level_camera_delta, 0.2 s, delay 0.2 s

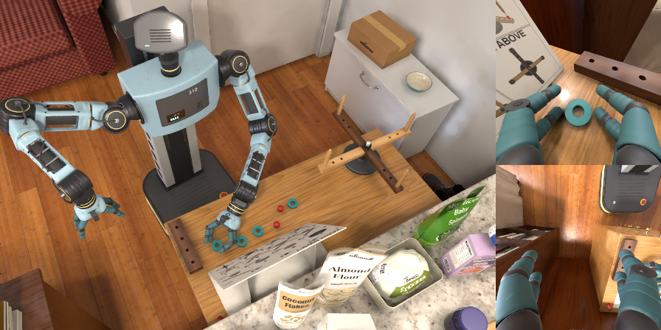R -443 1156 533, 0 100 0, 83 0 56, 112, tips 19 -66 131, 19 66 131, -19 66 131, -19 -66 131. L -90 1376 542, -47 56 -69, -83 0 56, 48, tips 19 32 131, 19 -32 131, -19 -33 131, -19 32 131. Base. Camera 2087, 2 84 54, 100 -2 0

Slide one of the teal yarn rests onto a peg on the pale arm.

R500500500500500500500 L499502500500500500488t500493500i500506500m500506500r500495500 B500500500
